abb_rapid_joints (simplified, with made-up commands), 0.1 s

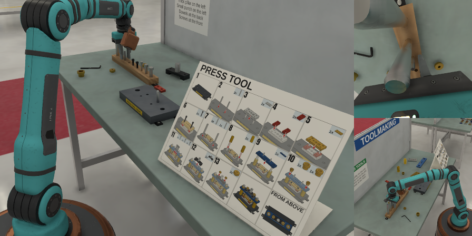R joints -16 15 85 0 79 130, 781 213 918, 0 0 -100, 92 -40 0, 26. Base. Camera -380 -830 1418, 74 47 -48, 55 -84 3
MoveAbsJ [-16.5,15.3,85.2,0.1,79.5,129.9], v10, fine, tool0;
g_MoveTo 26.0;
Set_base [0.0,0.0,0.0];

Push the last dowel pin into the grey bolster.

MoveAbsJ [-16.6,15.2,85.4,-0.3,79.0,130.1], v20, fine, tool0;
g_MoveTo 0.0;
